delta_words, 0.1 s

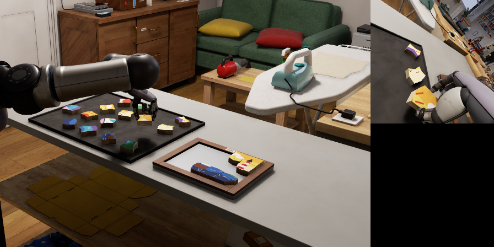R -106 607 1460, 0 100 0, 100 0 7, 21, tips 13 16 105, 12 61 105, 5 37 54, -8 34 49. Base. Camera 1522, 1 39 92, 100 -3 0

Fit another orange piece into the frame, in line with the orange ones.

R right 67 up 8 near 36 ccw 12 close 15t501512498i502488498m500501498r500501498 B500500500
